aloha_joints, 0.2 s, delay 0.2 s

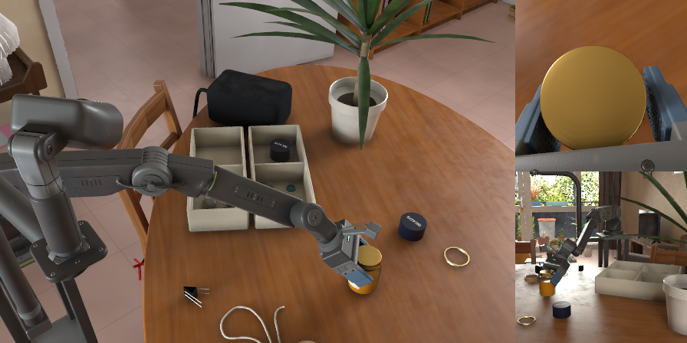R joints 34 84 37 -43 19 54, 584 -479 64, 45 -56 -69, -78 -63 0, 67. Camera -45 -888 958, 47 59 -66, 78 -62 0
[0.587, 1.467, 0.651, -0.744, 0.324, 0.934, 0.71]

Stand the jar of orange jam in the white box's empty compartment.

[0.588, 1.407, 0.714, -0.749, 0.321, 0.938, 0.60]
